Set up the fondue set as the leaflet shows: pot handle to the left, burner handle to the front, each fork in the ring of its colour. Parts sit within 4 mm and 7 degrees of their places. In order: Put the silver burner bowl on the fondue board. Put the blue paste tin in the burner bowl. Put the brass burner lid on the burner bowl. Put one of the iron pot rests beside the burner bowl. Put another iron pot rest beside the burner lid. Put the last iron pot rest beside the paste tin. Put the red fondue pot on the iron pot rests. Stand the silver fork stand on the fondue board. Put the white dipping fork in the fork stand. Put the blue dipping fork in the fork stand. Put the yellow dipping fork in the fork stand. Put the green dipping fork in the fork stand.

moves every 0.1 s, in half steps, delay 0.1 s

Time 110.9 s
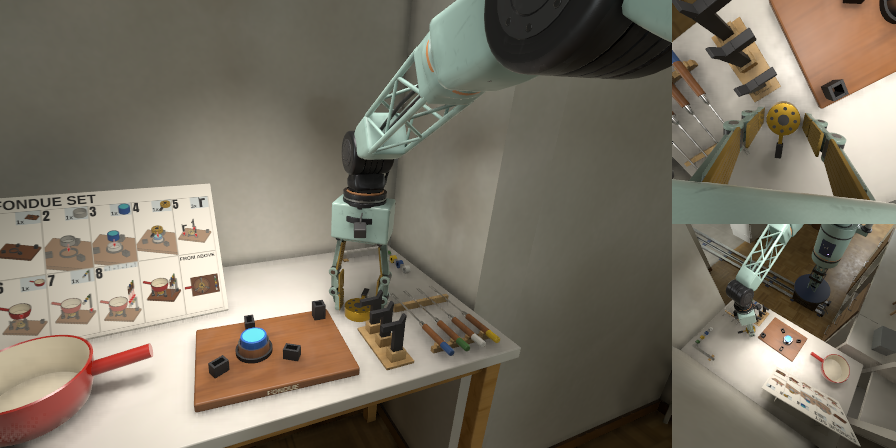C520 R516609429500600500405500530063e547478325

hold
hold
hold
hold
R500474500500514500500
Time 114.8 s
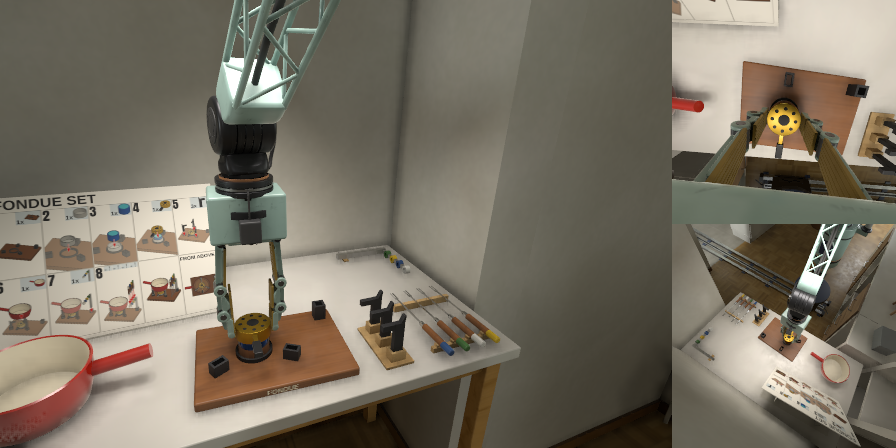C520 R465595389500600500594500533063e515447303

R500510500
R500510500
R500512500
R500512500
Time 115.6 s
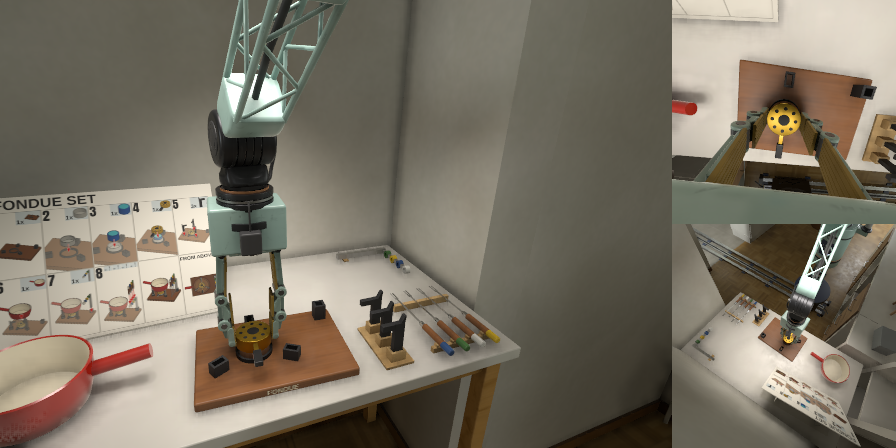C520 R465599389500600500594500533063e514450304

R500508500
hold
hold
R500502500500500500511
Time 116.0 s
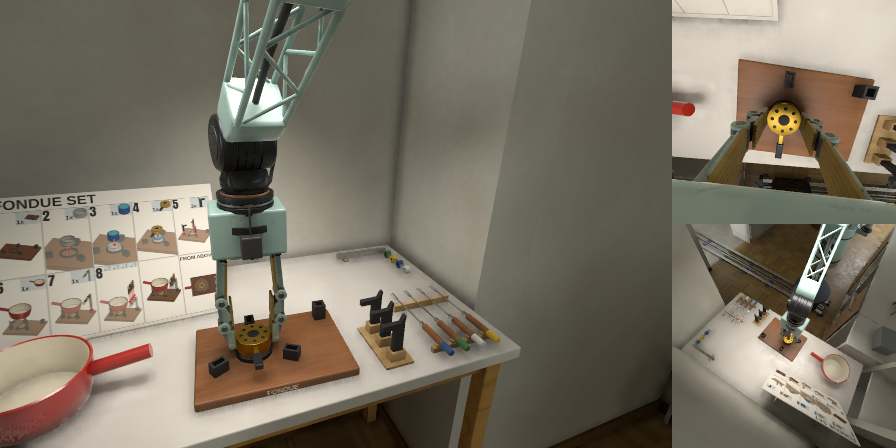C520 R465600389500600500594500533063e514451304

R500502500500500500515
hold
hold
R500498500
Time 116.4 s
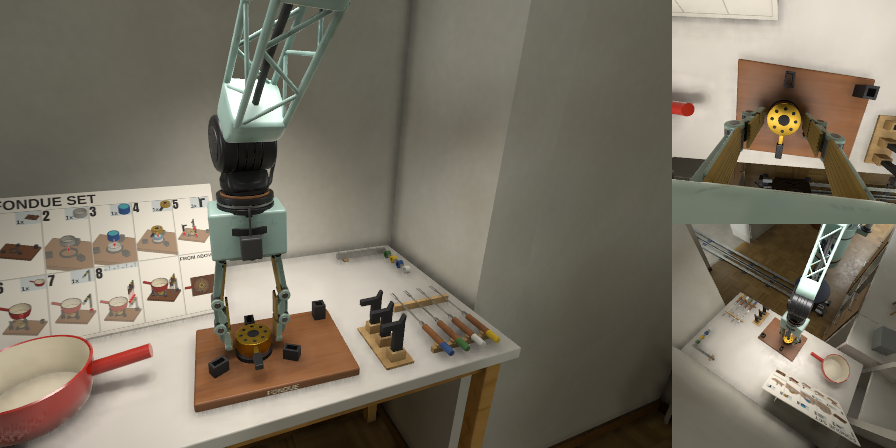C520 R465600389500600500594500533078e514451304

hold
hold
hold
R500472500500494500500
R505444502500484500489
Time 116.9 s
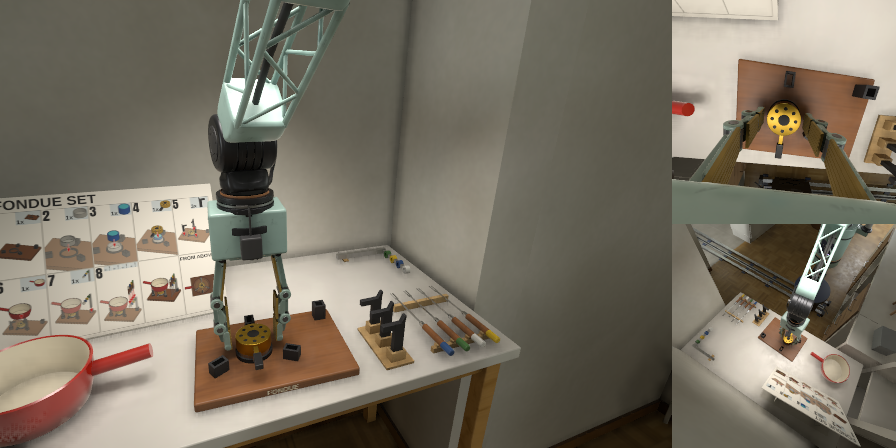C520 R465597389500600500593500536078e514449304

R533428506500462500500
R565438510497440499481
R593450516497432499500
R605460520498430501490
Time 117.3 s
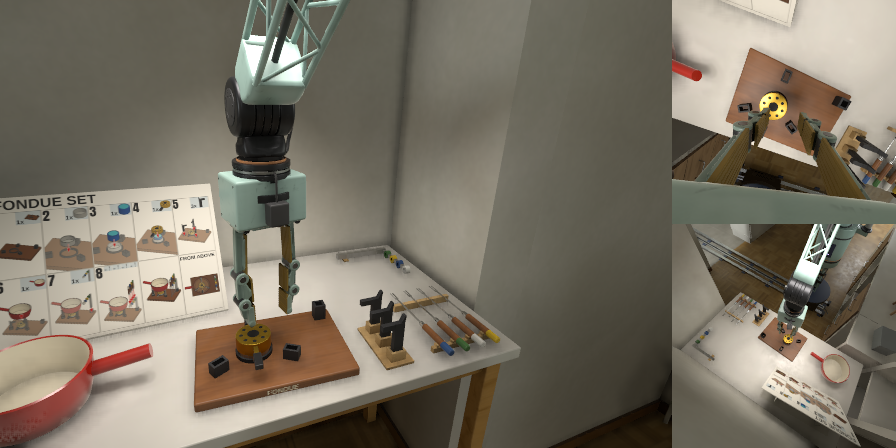C520 R477585392500600501573500568057e523436303

R612468519497432499500
R612466519499432498490
R612466519499432498500
R613468519499432498492
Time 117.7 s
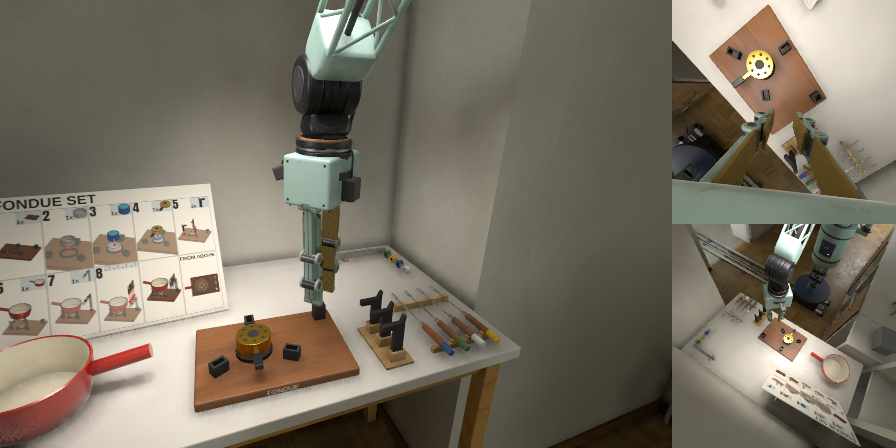C520 R501577396499600501529500596038e538426305

R608472521498434496500
R601472519498438496500
R580492515498442496497
R556520510499448498500
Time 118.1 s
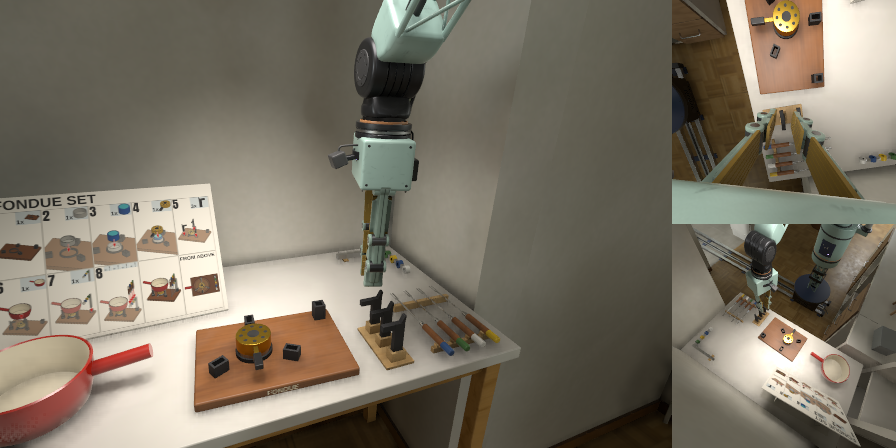C520 R524573400499600500477500597028e551421307

R528540506501460497500
R512544502501478497500
R502534499501492497500
R500526500
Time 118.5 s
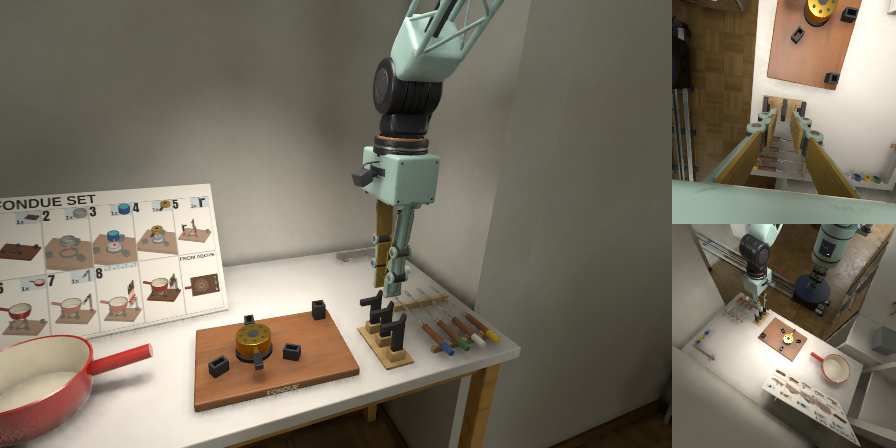C520 R526582401500600500462500592028e553426310

R498514501
hold
hold
hold
